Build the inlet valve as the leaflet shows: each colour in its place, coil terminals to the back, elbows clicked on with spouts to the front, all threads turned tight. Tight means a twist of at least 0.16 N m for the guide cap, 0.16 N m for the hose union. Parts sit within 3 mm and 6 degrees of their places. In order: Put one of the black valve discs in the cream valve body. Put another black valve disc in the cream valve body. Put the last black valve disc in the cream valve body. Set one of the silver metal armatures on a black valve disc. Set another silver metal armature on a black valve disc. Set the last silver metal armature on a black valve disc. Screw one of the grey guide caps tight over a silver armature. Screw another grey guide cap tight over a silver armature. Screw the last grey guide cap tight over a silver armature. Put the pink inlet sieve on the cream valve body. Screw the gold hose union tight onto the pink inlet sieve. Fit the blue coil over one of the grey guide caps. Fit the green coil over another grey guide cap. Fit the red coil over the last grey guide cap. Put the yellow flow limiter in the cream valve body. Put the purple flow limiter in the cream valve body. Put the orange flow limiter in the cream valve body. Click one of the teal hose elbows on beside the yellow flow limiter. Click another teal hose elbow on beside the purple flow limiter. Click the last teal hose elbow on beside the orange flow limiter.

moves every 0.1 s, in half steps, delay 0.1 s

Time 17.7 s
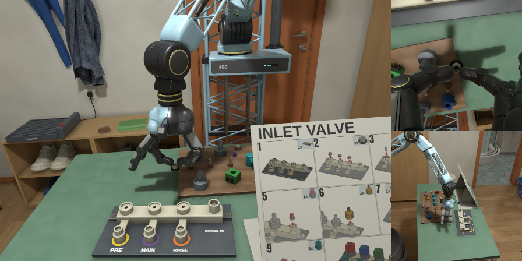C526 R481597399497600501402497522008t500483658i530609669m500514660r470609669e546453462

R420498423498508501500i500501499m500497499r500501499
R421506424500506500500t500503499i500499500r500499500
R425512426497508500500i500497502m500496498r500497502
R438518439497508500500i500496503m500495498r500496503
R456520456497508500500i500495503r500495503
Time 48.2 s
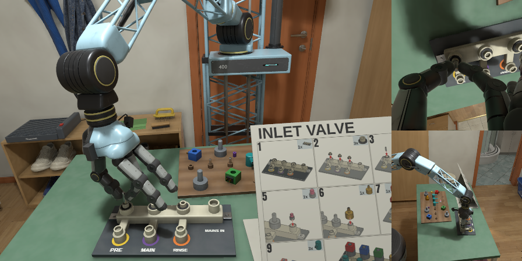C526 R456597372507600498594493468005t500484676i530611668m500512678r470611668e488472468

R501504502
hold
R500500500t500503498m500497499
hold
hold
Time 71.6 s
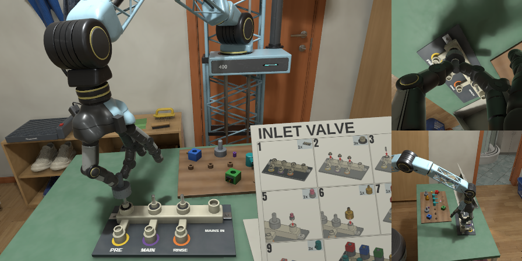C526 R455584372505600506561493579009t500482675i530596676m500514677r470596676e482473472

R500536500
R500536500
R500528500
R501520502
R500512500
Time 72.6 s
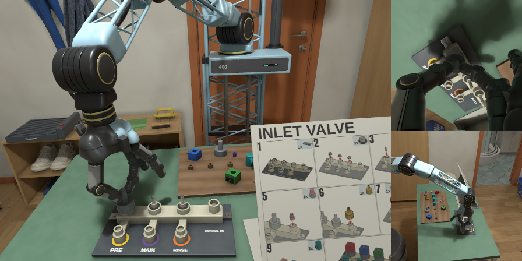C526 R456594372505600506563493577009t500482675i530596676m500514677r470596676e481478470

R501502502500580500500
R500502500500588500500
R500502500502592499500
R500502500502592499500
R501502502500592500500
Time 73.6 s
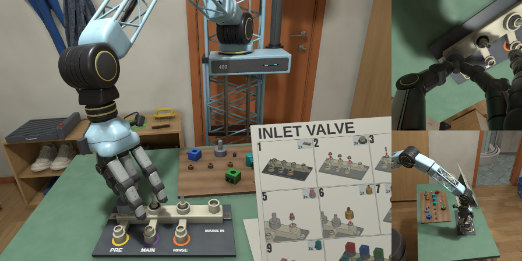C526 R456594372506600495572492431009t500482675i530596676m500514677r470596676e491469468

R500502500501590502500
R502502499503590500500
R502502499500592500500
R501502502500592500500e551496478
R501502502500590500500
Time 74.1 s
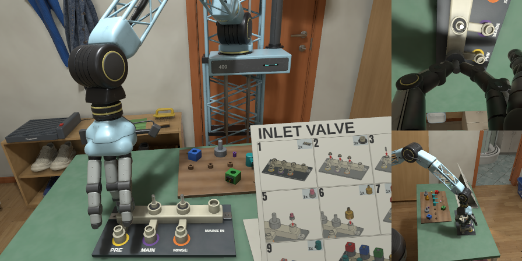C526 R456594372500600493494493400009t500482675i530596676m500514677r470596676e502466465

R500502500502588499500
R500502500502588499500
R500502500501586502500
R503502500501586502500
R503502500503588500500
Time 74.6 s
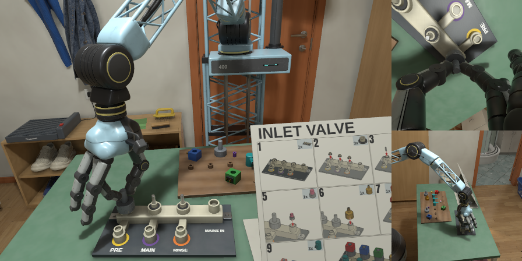C526 R455594372495600495422493437009t500482675i530596676m500514677r470596676e514467459

R500502500502588499500
R500502500500586500500
R501504502500586500500
R501502502503588500500
R500502500502588499500
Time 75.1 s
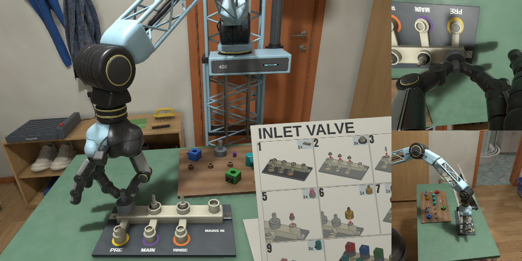C526 R455594372494600501401494515009t500482675i530596676m500514677r470596676e523473454

R502504499502588499500
R501502502500588500500
R501504502500588500500
R503502500502586499500e512532486
R500504500502588499500e524548479
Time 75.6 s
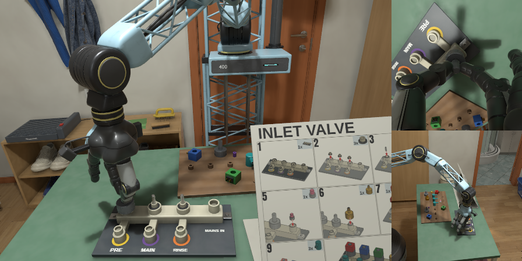C526 R455594372496600505445494583009t500482675i530596676m500514677r470596676e527480450

R501504502502592499500e538562473
R501504502502590499500e534564476
R503504500502582499500
R501504502500564500500
R501504502500532500500
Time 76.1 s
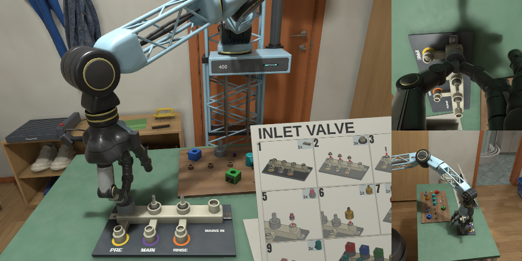C526 R455594372502600507522493597009t500482675i530596676m500514677r470596676e534493445

Re505510496
hold
hold
Rt500509497m500487495
R503502500502500499500t500501499m500498499
Rt500499500m500501500
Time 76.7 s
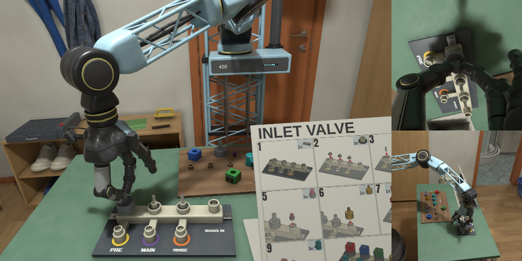C526 R455594372502600507530493595009t500482675i530596676m500514677r470596676e535494444

hold
Rt500499500
R500502500m500501500
Rt500497500m500503500
Rt500497500m500504500
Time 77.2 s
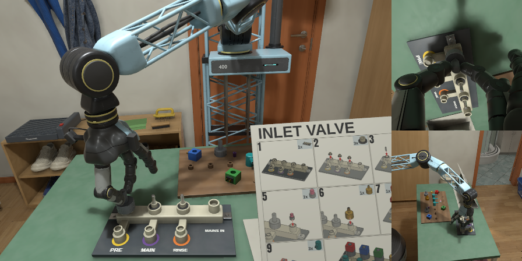C526 R456595372503600507531492595013t500479675i530596676m500516678r470596676e534495444

Rm500502500
Rt500499500i500513493m500503500r500513493
R500498500500488500500i500517490r500520488
R500498500498462501500i500516490r500520487
R500498500498436501500i500515489r500515490e495474506
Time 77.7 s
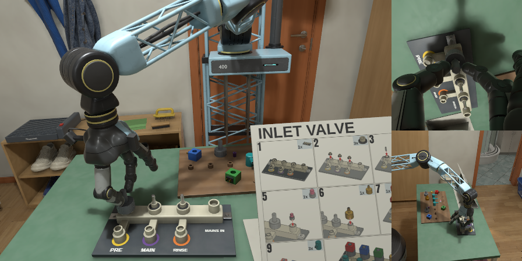C526 R456595372502600507527492596020t500477676i530606671m500520678r470606671e534495444

R501498502500418500500i500513490m500501500r500511491e477452516
R500498503500412500500i500510492e458436525
R498498501499410498500r500505496e452434532
R502498499497412500500i500503498
R502498499498414501500
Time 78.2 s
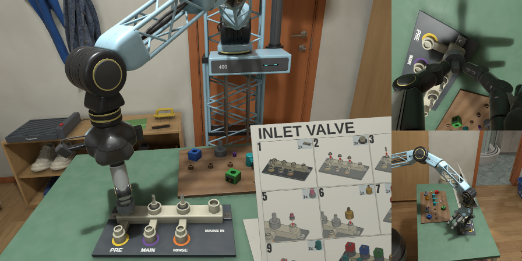C526 R455595372498600507455493589021t500477676i530623658m500521678r470623658e527482449

R503498500500414500500
R500498500500412500500
R498500501498412501500
R501500502498414501500
R500498500500414500500
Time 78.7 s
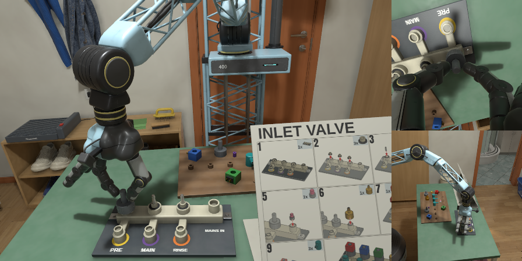C526 R455595372494600502404493527021t500477676i530625657m500521678r470625657e523474453

R498500501500414500500
R500498500499414498500
R501498502499412498500
R498498501497412500500
R500500500498414501500
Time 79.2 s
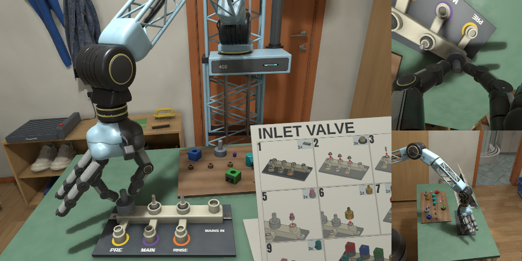C526 R456595372494600497415494447021t500477676i530625657m500521678r470625657e514468459

R500500500500414500500
R500500500500412500500
R498498501499412498500
R498498501499412498500
R498498501500410500500
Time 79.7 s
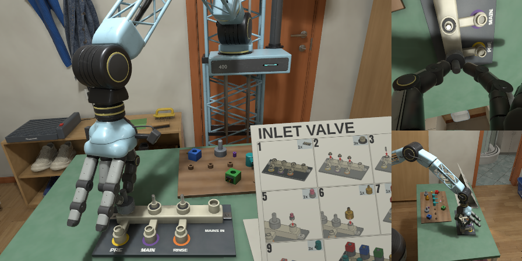C526 R456595372499600493482493402021t500477676i530625657m500521678r470625657e503465464

R498500501500408500500
R500500500500410500500
R499500498500410500500
R500500500499410498500
R498500501499410498500
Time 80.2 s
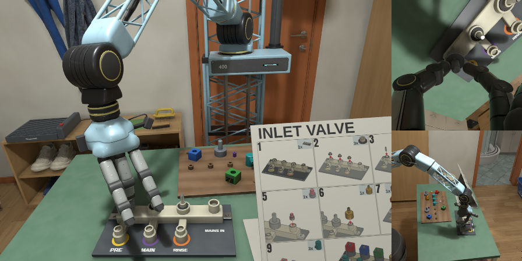C526 R456594372504600495563493423021t500477676i530625657m500521678r470625657e491468469

R497500500500410500500
R500500500500410500500
R502502499500410500500
R500500500500410500500
R500500500500408500500
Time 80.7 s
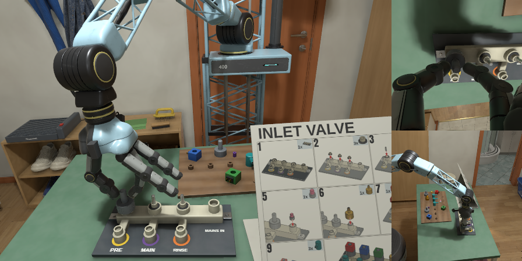C526 R456595372507600500600493497021t500477676i530625657m500521678r470625657e483474471

R500500500500408500500
R500498500500414500500
R502500499500422500500
R502502499500444500500
R500500500500476500500
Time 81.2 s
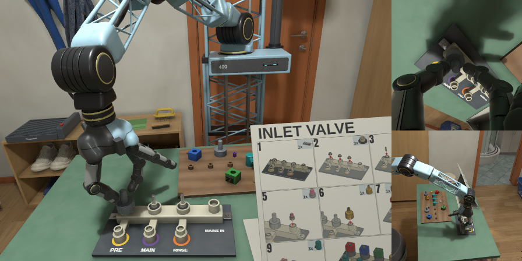C526 R456595372505600506569492572021t500477676i530625657m500521678r470625657e479479471

hold
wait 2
Rt500503500m500497500
Rt500504500m500496500
Rt500504500m500496500
Rt500504500m500496500
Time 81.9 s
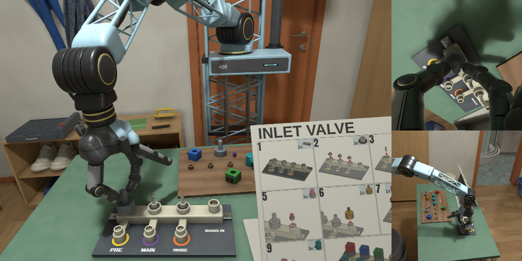C526 R456595372505600506561492579018t500478676i530625657m500519678r470625657e479480471

Rt500501500m500496500
R501500502t500499500m500496500
Rt500502499m500497499
Rt500509497i500497503m500489495r500497502
Rt500515494i500493506m500482491r500493506
Rt500516494i500492506m500479491r500492506
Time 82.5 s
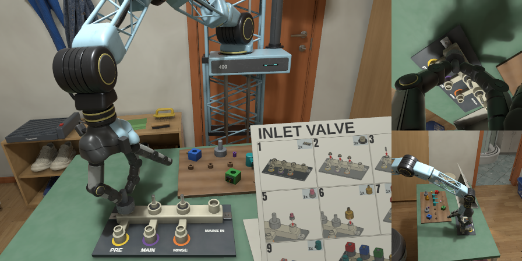C526 R456595372505600506561492579011t500480676i530624657m500514678r470624658e479479471

R500498500500514500500i500492506m500480491r500492506
R500498500500544500500i500492506r500492506
R501498502500570500500i500492505r500492505
R501498502500584500500i500492505r500492505
R503500500500588500500i500492505r500492505
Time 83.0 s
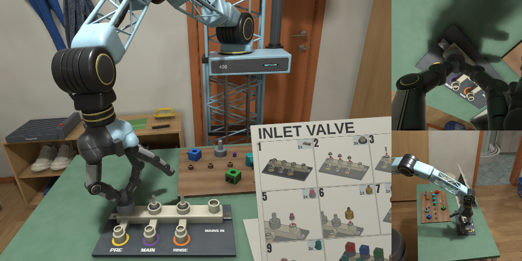C526 R456595372506600505582493557009t500482675i530612667m500514677r470612667e480478471

R500500500500590500500i500492505r500492505
R500498500500592500500i500492505r500492505
R500500500500592500500i500493504r500492504
R502500499500590500500
R502498499500590500500
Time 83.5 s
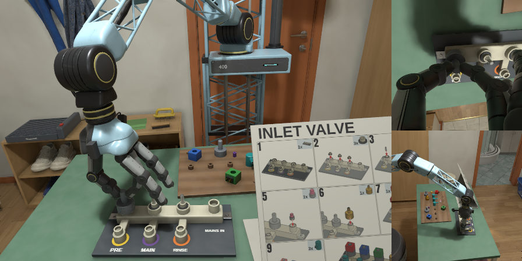C526 R456595372507600499597493476009t500482675i530600674m500514677r470600674e485473470

R502500499500592500500i500498501r500497501
R500500500500592500500
R500500500500590500500
R500500500500590500500
R500500500500592500500
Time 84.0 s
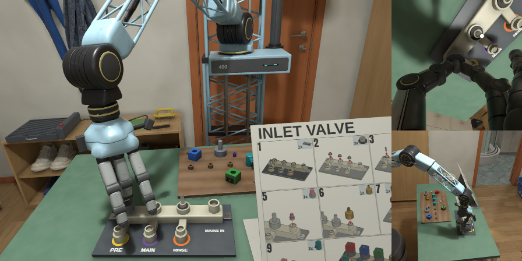C526 R456595372503600494544493411009t500482675i530597676m500514677r470595676e493467468

R502500499502592499500
R502500499502590499500
R502500499500588500500
R500500500501588502500
R500502500501588502500
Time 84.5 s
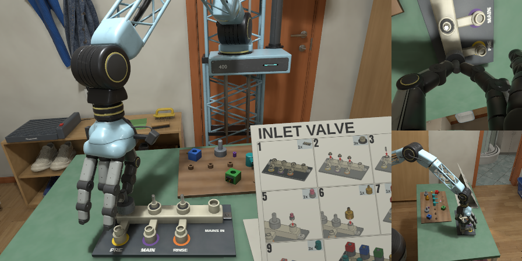C526 R456595372498600493461493408009t500482675i530597676m500514677r470595676e505466463

R500502500500588500500
R500500500500588500500
R500502500503586500500
R502502499503586500500
R500502500500588500500
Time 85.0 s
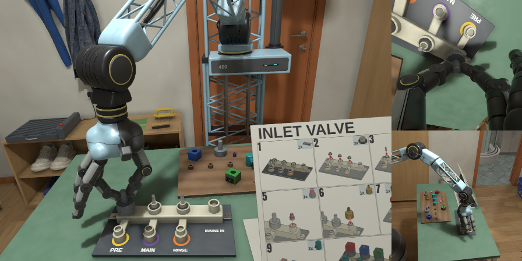C526 R455595372494600498406494466009t500482675i530597676m500514677r470595676e516469457

R501502502500588500500
R501502502502586499500
R500502500502586499500
R501502502501588502500
R501502502501588502500
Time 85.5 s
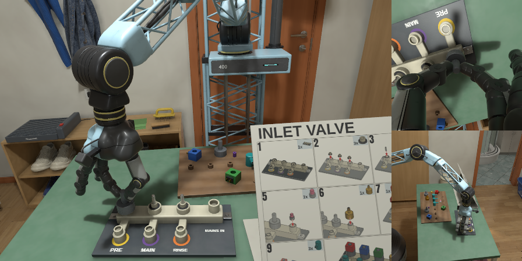C526 R455595372495600503412494546009t500482675i530597676m500514677r470595676e522476453

R501502502502588499500
R500502500502588499500
R501502502502586499500
R501502502500586500500e515528486
R501504502500584500500e525536483
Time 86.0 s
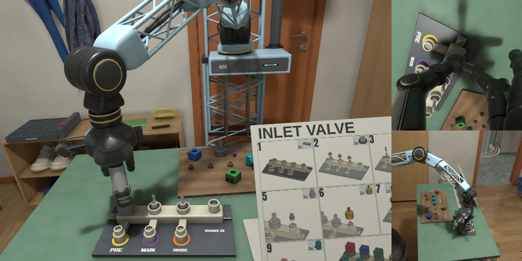C526 R455595372499600507475493597009t500482675i530597676m500514677r470595676e525482449

R503504500502576499500
R503502500502554499500
hold
R503502500500504500500
hold
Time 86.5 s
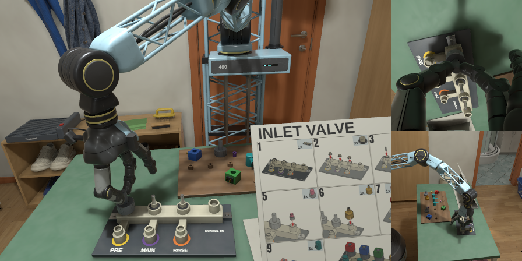C526 R455595372503600507531493595009t500482675i530597676m500514677r470595676e528488447

Ri500499500
Rt500506497m500490496
Rt500499500i500501500m500499500
Ri500501500m500501500
hold
Rt500499500m500501500
Rm500501500
